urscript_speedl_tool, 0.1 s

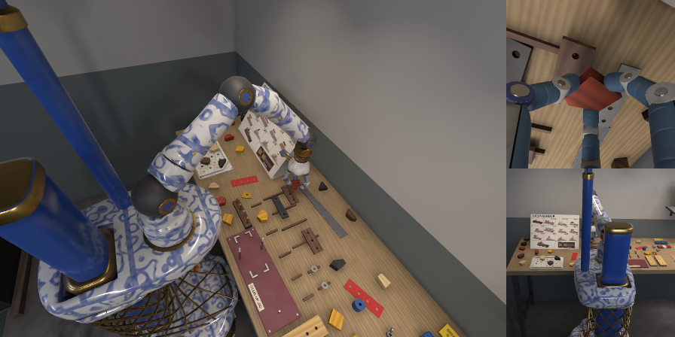R 212 776 637, 0 100 0, 96 0 28, 31, tips 0 -20 146, 20 12 146, -24 14 146. Base. Camera 842, 3 74 68, 100 -4 0

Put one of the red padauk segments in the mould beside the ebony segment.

speedl(in_tool([0.029, -0.086, -0.051, 0.00, 0.00, 0.26]), a=5)
rq_move(225)
set_thumb([0.000, 0.000, 0.000])
set_index([0.000, 0.000, 0.000])
set_middle([0.000, 0.000, 0.000])
set_base([0.000, 0.000, 0.00])
